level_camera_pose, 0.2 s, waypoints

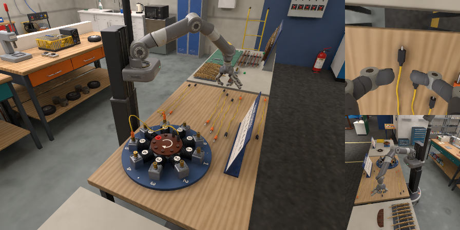R 434 743 1555, 3 100 -2, 91 -3 -42, 24, tips 0 -25 158, 30 125 157, 0 22 160, -30 125 157. Base. Camera 1644, 0 56 83, 100 0 0
R608686639503600498591497458024t500500500i500500500m500500500r500500500 B500500500

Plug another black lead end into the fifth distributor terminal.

R609689640503600499590497457023i500501500r500501499
